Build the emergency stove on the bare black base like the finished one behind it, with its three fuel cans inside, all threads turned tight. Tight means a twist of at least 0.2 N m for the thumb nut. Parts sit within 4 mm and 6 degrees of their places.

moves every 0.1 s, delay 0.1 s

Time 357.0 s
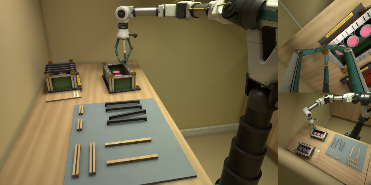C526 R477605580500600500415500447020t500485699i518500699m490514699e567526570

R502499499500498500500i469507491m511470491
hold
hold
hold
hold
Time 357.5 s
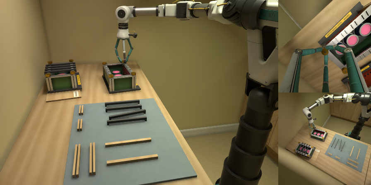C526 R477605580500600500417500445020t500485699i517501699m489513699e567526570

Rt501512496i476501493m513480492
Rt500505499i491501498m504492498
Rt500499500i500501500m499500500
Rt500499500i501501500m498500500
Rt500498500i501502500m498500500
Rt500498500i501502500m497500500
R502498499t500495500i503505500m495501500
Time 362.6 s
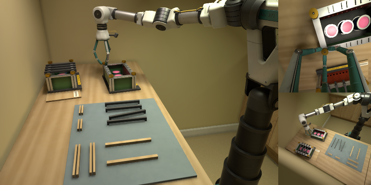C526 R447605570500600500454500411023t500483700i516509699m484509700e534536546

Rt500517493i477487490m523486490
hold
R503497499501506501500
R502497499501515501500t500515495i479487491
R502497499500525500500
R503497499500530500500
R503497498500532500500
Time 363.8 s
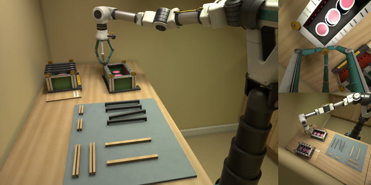C526 R446605571500600500412500452020t500484698i518504699m491513699e535536546

R503497497500517500500i472499491
R503498497500513500500i471499491m514482492
R502498497500511500500i470500491m516486492
R503498498500498500500
hold
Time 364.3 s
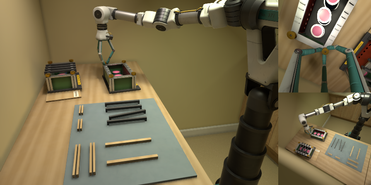C526 R447605571500600500403500476020t500485698i518504699m487506699e534536546

Rt501515495i470501490m517485492
hold
hold
Rt501509497i482496494m512490495
Rt500502499i495499499m503498499
Rt500499500i501500500m499500500
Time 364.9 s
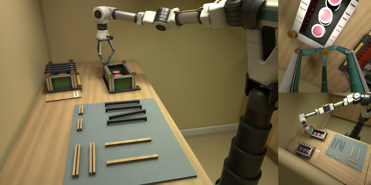C526 R447605571500600500404500471020t500485698i518507699m486507699e534536546

Rt500499500m498501500
Rt500499500i501502500m498501500
R503498498t500498500i502502500m498501500
Rt500495500i503504500m495503500
Rt500493500i502504500
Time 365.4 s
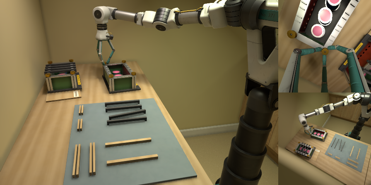C526 R447605570500600500404500471027t500481698i521508699m484509699e534536546

Rt500495501i500503500m496503500
Rt500498501
R503495499i499501500
R503486498
R505474493500499500500t500503500i497499500m503499500
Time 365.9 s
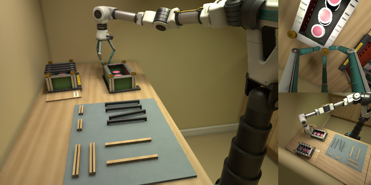C526 R447605570500600500404500471036t500476699i521512699m479512699e534536546

R509462483500498500500t500504499i494497499m505497499
R513457469500494501500t500501500i499500500m500500501
R520464450500485501500t500500501m500500501
R526475435500476500500t500500501i502501501
R530490424500467499500m501500500
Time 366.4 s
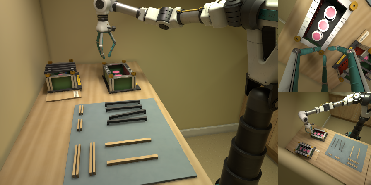C526 R450591560499600501408499462031t500478700i519511699m481511700e539535550

R532501420500462499500
R532510419499458499500
R532515419499457499500
R531520420499457498500
R531522420499457499500
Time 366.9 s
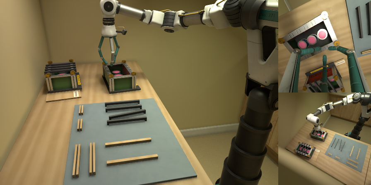C526 R462593527499600502442501419031t500479700i519511700m481511700e546540555

R530523420499457499500
R530523421499457499500
R530523422499459499500
R530524424500464499500e487525477
R527525431500473500500e488526476
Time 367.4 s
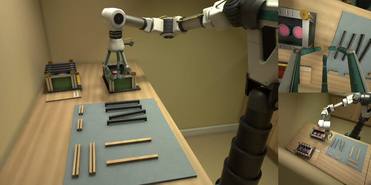C526 R475604491499600501504501400031t500479700i519511700m481511700e542550548

R522526443499482500500
R515525463
R509521480499496500500
R505513492
hold
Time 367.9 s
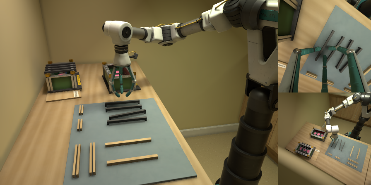C526 R481613476499600500520500402031t500479700i519511700m481511700e539556542

R501501499500500500500
hold
hold
hold
R501498499
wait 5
R500499500
hold
hold
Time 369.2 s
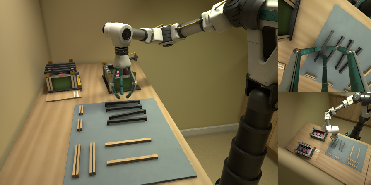C526 R481614476500600500520500402031t500479700i519511700m481511700e539557542

hold
R500505500
R500511500
R500519500
R501521500t500504500i497498500m503498500
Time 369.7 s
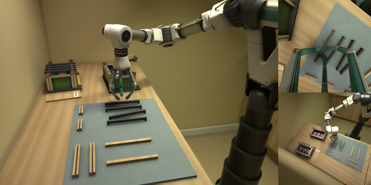C526 R481618476500600500520500402031t500479700i519511700m481511700e540558541

R501520499t500506500i495497500m505497500
R502516499t500506500i495497500m505497500
R501509499t500506500i495497500m505497500
Rt500501500i495497500m505497500
Ri495497500m505497500
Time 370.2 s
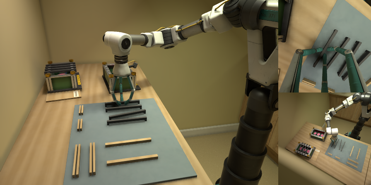C526 R480624476500600500520500402015t500486700i512507700m488507700e541560541

Ri499499499m505497499
Rm505496499
Rm505497499
Rt500503499i499499500m501499500
Rt500512496i488493496m510493495
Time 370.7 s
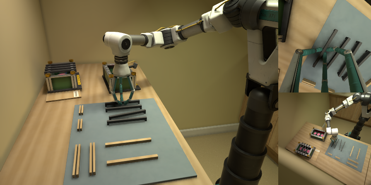C526 R481624476500600500520500402011t500484700i511506699m494505700e541560541

R502494500t500521492i477487490m520487489
R502485500t500526489i472483485m528482484
R501470503i477484487m525481485
R499455509t500525490i477483488
R497445521m524480486
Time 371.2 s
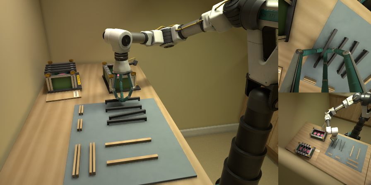C526 R480617477500600500520500402004t500488698i505505697m497505698e540557542

R495442538500499500500t500524491i478483488
R493448554500498500500e513460531
R491457566500497500500e519460534
R489467574500496500500t500524490i478482487m523479486e524462534
R489475577500496499500
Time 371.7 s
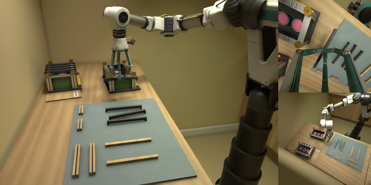C526 R477599496500600500522500402003t500487699i505504698m497504698e543546551

R488481579500496500500
R488486580501496500500m522479486
R488490581501496501500
R488495580501497500500
R490504574501497500500i479482487m521478486
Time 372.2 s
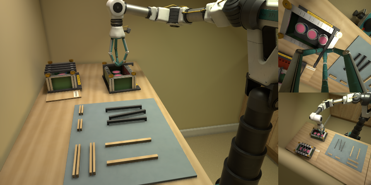C526 R472593530500600500528500404003t500487699i505504697m497504698e553534562

R492514562
R495521544501499501500
R498522525i480482488
R500518511
hold
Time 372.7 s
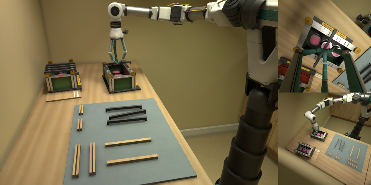C526 R469601551500600500530500405003t500486699i505503697m497503698e558532565

R501503500i481482489m520478487
hold
hold
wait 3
R501498498501501500500t500526490i482482489m519477487
R501499497503502499500
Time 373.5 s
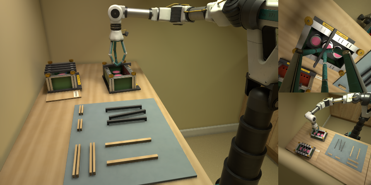C526 R468602551500600501530501404003t500486699i505503697m497503698e558532565

R500501497504502499500
R500502497503502499500
R501504498
R502504499i483482489m518477487
R502504499
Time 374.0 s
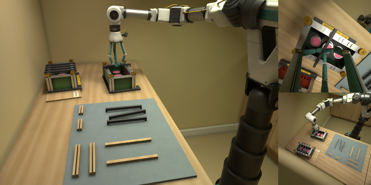C526 R468603551501600504527504404003t500486699i505503697m497503698e556534564

R502504499
R501504499t500514496i492491496m510489495
Rt500501500i500500501m500500501
Rt500499500i501501500m499500500
Rt500499499i501501499m499500499
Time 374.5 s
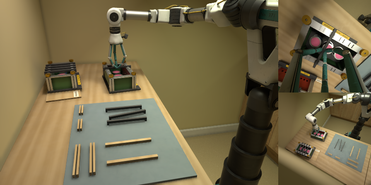C526 R468606551501600504527504404006t500485700i506504698m496504699e556534563

R502498499t500499499i502500499m498500499
Rt500498500i502501500m498501500
Rt500492500i509505501m487506501
Ri510505501m487506501
Rt500496500i508505501
Rt500501500i504502501
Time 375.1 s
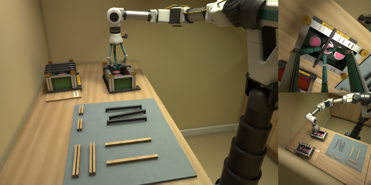C526 R468606551501600504527504404028t500476699i516509698m483510699e556534563

Rt500503501
hold
Rt500501500
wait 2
R502488499
R502478497
